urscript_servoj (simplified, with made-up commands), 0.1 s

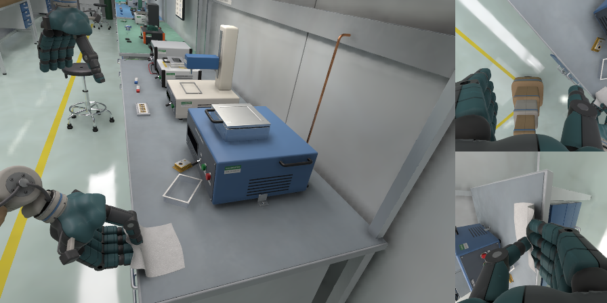R joints -24 34 125 -5 -72 -120, 365 -512 845, 50 -48 -72, -52 49 -70, 0, tips 0 -11 182, 43 7 184, 14 7 184, -14 7 184, -43 7 184. L joints 84 -8 36 14 -112 121, 644 -63 1102, 0 0 -100, 0 -100 0, 156, tips 0 97 180, 43 -93 183, 14 -93 183, -14 -93 183, -43 -93 183. Torso joints 562. Camera 39 -860 1388, 80 31 -52, 43 -90 11
right: servoj([-0.4134, 0.5895, 2.1809, -0.0900, -1.2506, -2.0977])
right: rq_move(255)
right: set_thumb([0.000, -0.011, 0.182])
right: set_index([0.043, 0.007, 0.184])
right: set_middle([0.014, 0.007, 0.184])
right: set_ring([-0.014, 0.007, 0.184])
right: set_little([-0.043, 0.007, 0.184])
left: servoj([1.4725, -0.1327, 0.6254, 0.2455, -1.9574, 2.1135])
left: rq_move(0)
left: set_thumb([0.000, 0.097, 0.180])
left: set_index([0.043, -0.093, 0.183])
left: set_middle([0.014, -0.093, 0.183])
left: set_ring([-0.014, -0.093, 0.183])
left: set_little([-0.043, -0.093, 0.183])
set_torso([0.562])

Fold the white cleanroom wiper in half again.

right: servoj([-0.3398, 0.7746, 2.1628, 0.1885, -1.3671, -2.0515])
right: set_thumb([0.000, 0.012, 0.170])
right: set_index([0.043, -0.004, 0.180])
right: set_middle([0.014, -0.003, 0.180])
right: set_ring([-0.014, -0.004, 0.180])
right: set_little([-0.043, -0.004, 0.180])
left: servoj([1.4720, -0.1321, 0.6266, 0.2459, -1.9589, 2.1133])
